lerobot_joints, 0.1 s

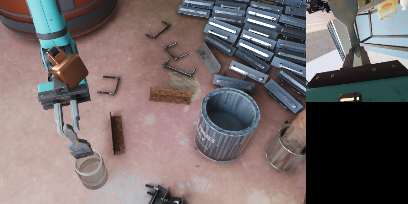R joints 46 60 106 0 -73 0, 718 -673 359, 70 -71 -5, 71 70 0, 21. Camera 1035 -851 872, -29 52 -80, 87 49 0
{"j1.pos": 45.7, "j2.pos": 60.2, "j3.pos": 105.6, "j4.pos": -0.1, "j5.pos": -73.1, "j6.pos": -0.2, "grip.pos": 19}

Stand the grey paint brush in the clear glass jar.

{"j1.pos": 45.7, "j2.pos": 64.2, "j3.pos": 103.2, "j4.pos": -0.1, "j5.pos": -74.5, "j6.pos": -0.1, "grip.pos": 1}
